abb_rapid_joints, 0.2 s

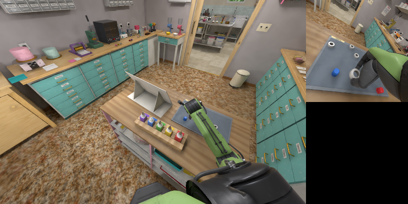R joints 7 35 110 -103 69, 453 -418 122, 1 -1 -100, 36 -93 1, 16, tips 16 25 124, 16 67 125, 7 45 63, -11 43 56. Torso joints 793. Base. Head -17 46. Camera 127 -24 709, 66 -21 -72, -30 -95 0
MoveAbsJ [7.0,35.1,110.4,-103.3,69.3], vmax, fine, tool0;
g_MoveTo 16.1;
Set_thumb [15.5,24.9,124.2];
Set_index [15.9,67.2,125.0];
Set_middle [6.7,44.8,63.3];
Set_ring [-10.7,42.5,56.4];
Set_torso [792.9];
Set_base [0.0,0.0,0.0];
Set_head [-17.3,45.9];

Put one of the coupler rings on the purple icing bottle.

MoveAbsJ [4.3,32.2,121.0,-106.5,61.7], vmax, fine, tool0;
g_MoveTo 0.6;
Set_thumb [16.2,36.5,121.2];
Set_index [17.2,56.3,122.1];
Set_middle [6.7,44.8,63.2];
Set_ring [-10.7,42.6,56.3];
